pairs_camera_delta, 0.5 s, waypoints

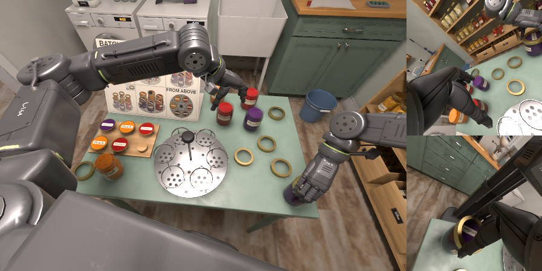R 304 152 495, 0 57 82, -54 69 -48, 68, tips 12 -4 105, 17 77 107, 3 77 105, -10 74 102, -24 76 91. L 76 -96 508, 0 57 82, -92 32 -22, 81, tips 13 11 103, 18 -87 105, 3 -89 105, -11 -90 102, -24 -87 86. Base. Camera 600, 0 -57 -82

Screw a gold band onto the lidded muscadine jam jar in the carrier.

R: position x=-1 y=+4 z=+5 rotation rx=+0.1 ry=+6.8 rz=+9.4 grip=-17 thumb thumb_x=+0 thumb_y=+44 thumb_z=-3 index index_x=-1 index_y=-19 index_z=-1 middle middle_x=+1 middle_y=-16 middle_z=-2 ring ring_x=+0 ring_y=-4 ring_z=+0 | L: position x=+0 y=+0 z=+0 grip=-1 thumb thumb_x=+0 thumb_y=+0 thumb_z=+0 index index_x=+1 index_y=-2 index_z=-1 middle middle_x=+0 middle_y=+0 middle_z=+0 ring ring_x=+0 ring_y=+0 ring_z=+0 little little_x=+0 little_y=-2 little_z=+0
